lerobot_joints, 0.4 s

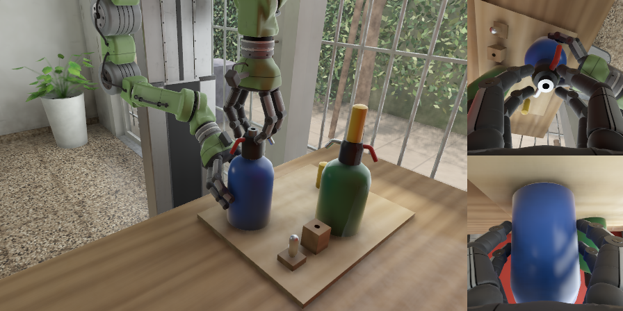R joints -16 -28 9 111 158 45 91, 482 -114 78, 80 11 -59, -14 99 0, 87, tips 19 -53 147, 18 50 147, -18 54 147, -18 -56 146. L joints -37 16 74 13 132 131 -170, 498 -114 229, 0 0 -100, -94 -35 0, 30, tips 20 23 147, 18 -23 146, -18 -24 147, -18 24 147. Torso joints 782. Base. Camera 983 -494 478, -74 51 -44, 56 83 2
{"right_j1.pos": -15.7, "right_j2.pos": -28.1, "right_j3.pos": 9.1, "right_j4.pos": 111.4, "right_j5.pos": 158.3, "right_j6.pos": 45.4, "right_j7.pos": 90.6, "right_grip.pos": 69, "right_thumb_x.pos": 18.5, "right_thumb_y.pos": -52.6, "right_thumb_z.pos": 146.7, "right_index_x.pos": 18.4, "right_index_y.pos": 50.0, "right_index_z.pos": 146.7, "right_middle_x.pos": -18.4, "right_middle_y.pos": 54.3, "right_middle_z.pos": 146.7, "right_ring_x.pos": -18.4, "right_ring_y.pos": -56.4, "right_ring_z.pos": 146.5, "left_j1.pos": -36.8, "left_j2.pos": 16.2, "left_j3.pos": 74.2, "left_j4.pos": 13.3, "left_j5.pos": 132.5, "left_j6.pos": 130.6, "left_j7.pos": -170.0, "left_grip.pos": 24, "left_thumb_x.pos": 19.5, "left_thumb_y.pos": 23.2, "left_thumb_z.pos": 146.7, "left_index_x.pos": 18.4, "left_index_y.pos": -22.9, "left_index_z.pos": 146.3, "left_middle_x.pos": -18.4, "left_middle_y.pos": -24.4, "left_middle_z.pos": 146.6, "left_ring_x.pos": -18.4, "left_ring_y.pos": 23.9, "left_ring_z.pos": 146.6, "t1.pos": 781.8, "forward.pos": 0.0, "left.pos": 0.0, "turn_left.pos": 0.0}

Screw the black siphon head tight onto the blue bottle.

{"right_j1.pos": -15.7, "right_j2.pos": -28.0, "right_j3.pos": 9.1, "right_j4.pos": 111.3, "right_j5.pos": 158.3, "right_j6.pos": 45.2, "right_j7.pos": 90.7, "right_grip.pos": 57, "right_thumb_x.pos": 18.5, "right_thumb_y.pos": -46.0, "right_thumb_z.pos": 147.0, "right_index_x.pos": 18.4, "right_index_y.pos": 37.6, "right_index_z.pos": 146.7, "right_middle_x.pos": -18.4, "right_middle_y.pos": 38.8, "right_middle_z.pos": 147.1, "right_ring_x.pos": -18.4, "right_ring_y.pos": -37.5, "right_ring_z.pos": 147.4, "left_j1.pos": -36.8, "left_j2.pos": 16.8, "left_j3.pos": 70.5, "left_j4.pos": 20.3, "left_j5.pos": 127.6, "left_j6.pos": 137.7, "left_j7.pos": -136.0, "left_grip.pos": 39, "left_thumb_x.pos": 18.5, "left_thumb_y.pos": 33.1, "left_thumb_z.pos": 146.8, "left_index_x.pos": 18.4, "left_index_y.pos": -32.4, "left_index_z.pos": 146.3, "left_middle_x.pos": -18.4, "left_middle_y.pos": -31.8, "left_middle_z.pos": 146.6, "left_ring_x.pos": -18.4, "left_ring_y.pos": 33.3, "left_ring_z.pos": 146.7, "t1.pos": 781.7, "forward.pos": 0.0, "left.pos": 0.1, "turn_left.pos": 0.0}
